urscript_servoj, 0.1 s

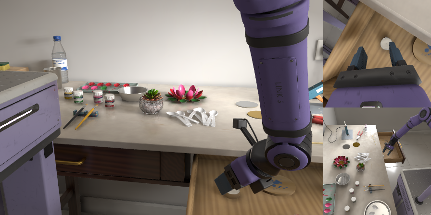R joints -10 79 20 82 27 43 41, 752 276 61, -45 49 -75, 74 67 0, 58. Camera 688 -347 435, -15 94 -31, 99 16 0
servoj([-0.1679, 1.3732, 0.3416, 1.4257, 0.4648, 0.7503, 0.7242])
rq_move(99)

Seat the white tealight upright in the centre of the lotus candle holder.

servoj([-0.1244, 1.3645, 0.3823, 1.4836, 0.5597, 0.6180, 0.7565])
